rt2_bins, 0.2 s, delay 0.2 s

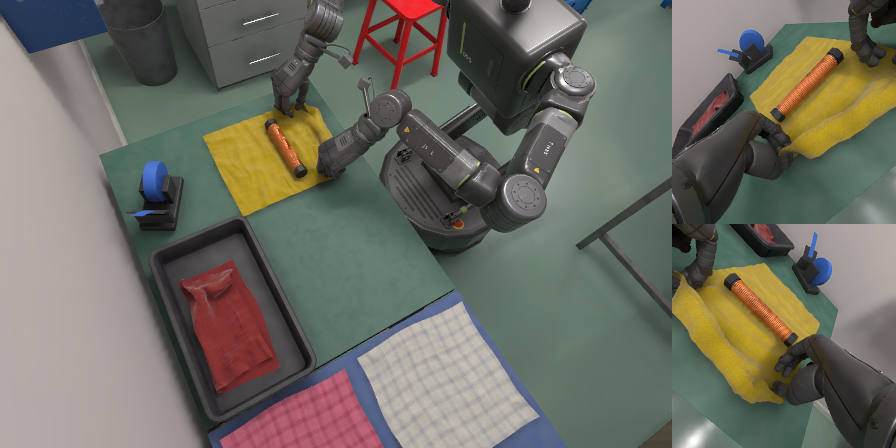R 600 -132 815, -1 0 -100, 98 20 -1, 12, tips 15 33 125, 24 60 125, 7 59 126, -10 40 66, -21 39 60. L 599 76 814, 0 0 -100, -98 20 0, 0, tips 16 -41 122, 23 -53 124, 6 -52 124, -10 -41 57, -22 -41 51. Base. Camera 921 548 1644, -27 -37 -89, -87 49 7

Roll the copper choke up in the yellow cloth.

0 128 128 126 128 128 128 207 128 128 128 128 128 128 128 128 128 128 128 128 128 128 128 128 129 126 128 128 128 255 127 130 129 128 128 128 128 128 129 128 129 130 129 129 130 128 128 128
